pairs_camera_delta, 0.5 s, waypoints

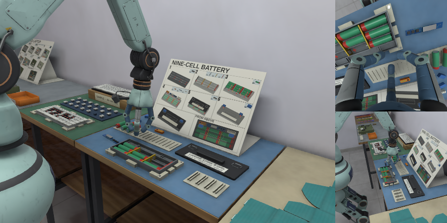R -107 63 934, -13 95 28, -2 -29 96, 31, tips 0 -24 147, 20 11 146, -20 12 146. Base. Camera 442, 2 -94 -34

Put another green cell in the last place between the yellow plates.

position x=-30 y=-33 z=+109 rotation rx=+12.5 ry=-42.2 rz=-16.6 grip=+1 thumb thumb_x=+0 thumb_y=+0 thumb_z=+0 index index_x=+1 index_y=+0 index_z=+1 middle middle_x=+0 middle_y=+0 middle_z=+0
